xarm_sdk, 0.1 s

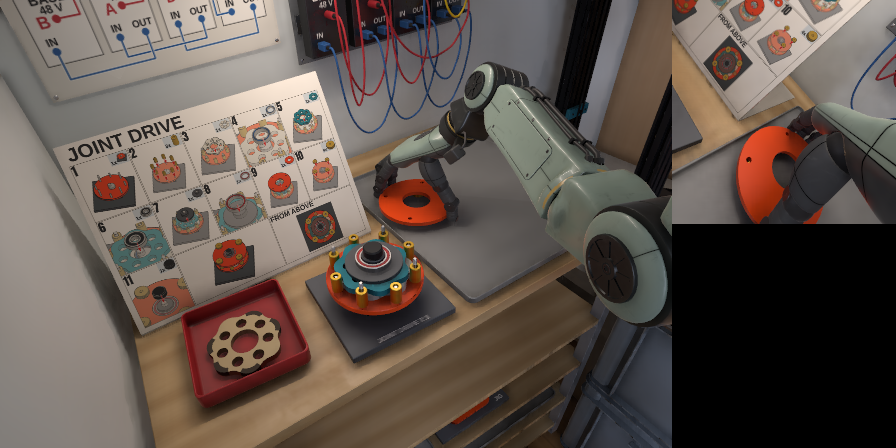R 685 -133 23, 0 0 -100, 93 38 0, 115, tips 21 -23 142, 28 134 145, 5 134 146, -16 129 144. Base. Camera 155 265 504, 72 -31 -62, -48 -87 -11
arm.set_servo_cartesian([685.4, -133.1, 22.9, -179.8, 0.1, 112.1])
arm.set_gripper_position(850)
arm.move_thumb(20.6, -23.0, 142.1)
arm.move_index(27.5, 133.7, 144.6)
arm.move_middle(5.1, 134.0, 145.5)
arm.move_ring(-16.2, 129.2, 144.3)
base.move(0.0, 0.0, 0.0)

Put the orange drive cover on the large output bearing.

arm.set_servo_cartesian([685.6, -132.2, 24.7, -179.9, 0.1, 112.1])
arm.move_thumb(19.1, -8.9, 145.9)
arm.move_index(27.2, 122.0, 148.3)
arm.move_middle(5.2, 126.3, 146.7)
arm.move_ring(-16.0, 125.8, 145.2)
base.move(0.1, 0.0, 0.0)
